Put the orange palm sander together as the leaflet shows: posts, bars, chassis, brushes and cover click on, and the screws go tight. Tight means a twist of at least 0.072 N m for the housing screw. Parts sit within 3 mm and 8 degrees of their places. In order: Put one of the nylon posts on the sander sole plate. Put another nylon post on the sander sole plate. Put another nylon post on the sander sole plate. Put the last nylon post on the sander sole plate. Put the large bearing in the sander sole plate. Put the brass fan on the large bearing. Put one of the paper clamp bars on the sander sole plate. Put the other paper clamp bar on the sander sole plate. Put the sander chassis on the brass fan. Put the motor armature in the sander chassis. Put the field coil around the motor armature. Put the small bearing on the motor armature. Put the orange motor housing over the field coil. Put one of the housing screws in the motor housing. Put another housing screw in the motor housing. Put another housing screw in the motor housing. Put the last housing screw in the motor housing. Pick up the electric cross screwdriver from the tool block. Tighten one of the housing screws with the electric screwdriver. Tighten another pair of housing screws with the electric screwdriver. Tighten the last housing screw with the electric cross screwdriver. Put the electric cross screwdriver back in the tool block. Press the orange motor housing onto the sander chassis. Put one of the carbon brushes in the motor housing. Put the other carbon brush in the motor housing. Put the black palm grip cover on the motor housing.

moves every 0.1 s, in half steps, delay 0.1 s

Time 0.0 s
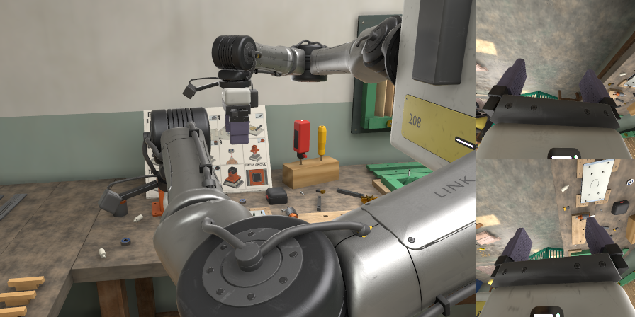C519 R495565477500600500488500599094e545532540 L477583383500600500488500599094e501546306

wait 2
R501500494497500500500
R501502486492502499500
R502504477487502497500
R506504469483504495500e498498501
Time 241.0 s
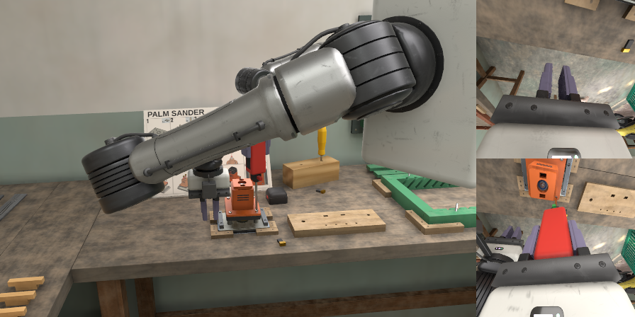C519 R506585508500600501592499540042e576522546 L478614477500600500600500510015e452556400

R502512499
hold
hold
hold
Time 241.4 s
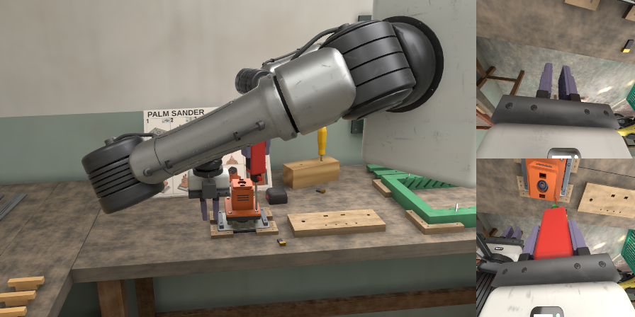C519 R506585508500600501592499540042e576522546 L478614477500600500600500510015e452556400

hold
hold
R502512499
hold
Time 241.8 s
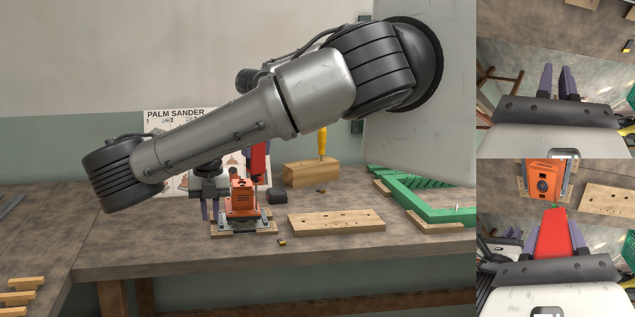C519 R506586508500600501592499540042e576522546 L478614477500600500600500510015e452556400

hold
R503512500
hold
hold
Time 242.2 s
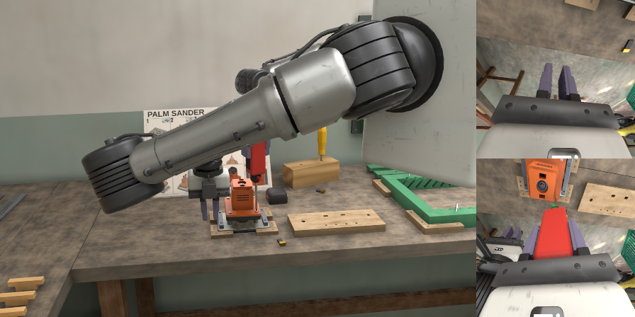C519 R506586508500600501592499540042e576522546 L478614477500600500600500510015e452556400

R502512499
hold
hold
hold
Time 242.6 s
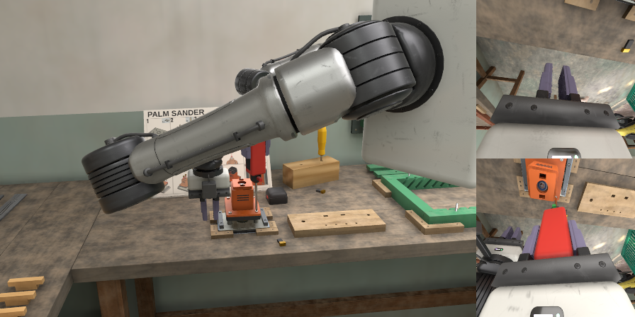C519 R506586508500600501592499540042e576522546 L478614477500600500600500510015e452556400

R503512500
hold
hold
hold
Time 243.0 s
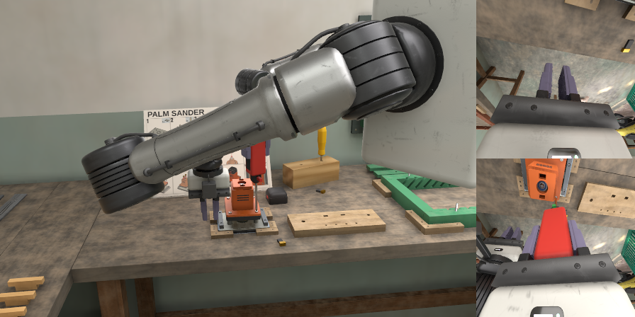C519 R506586508500600501592499540042e576522546 L478614477500600500600500510015e452556400

hold
hold
hold
hold
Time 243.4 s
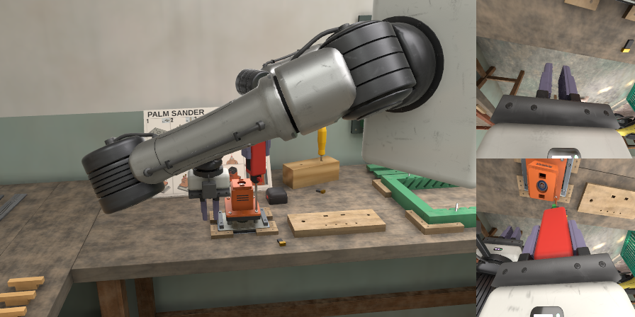C519 R506586508500600501591500542042e576522546 L478614477500600500600500510015e452556400

hold
hold
hold
hold
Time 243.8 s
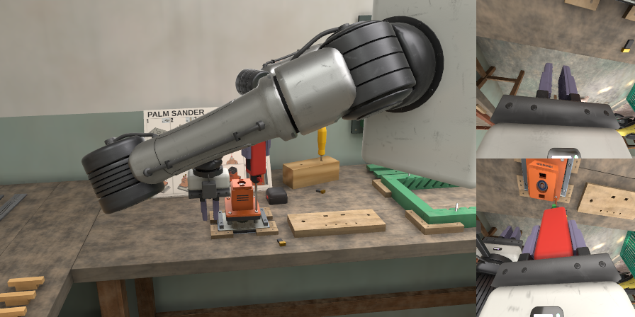C519 R506586508500600501591500541042e576522546 L478614477500600500600500510015e452556400

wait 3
R503504500
R503498500501502502500
R503496500501498502500
R500496500502494499500
R500496500502488499500
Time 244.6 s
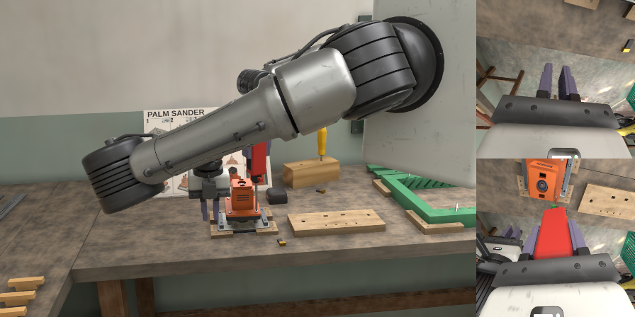C519 R507586508499600501590500543042e577522546 L478614477500600500600500510015e452556400

R500498500500484500500
R500494500500488500500
R500486500
R500468500
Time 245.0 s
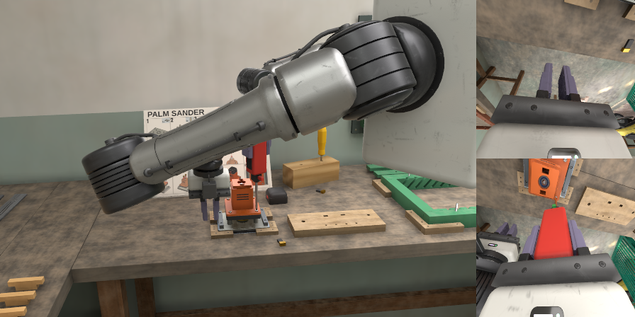C519 R507584508499600502586500550042e577521546 L478614476500600500600500510015e452556400

R500450500
R498436501e500462500
R500428503e503454500
R503430510e511458504
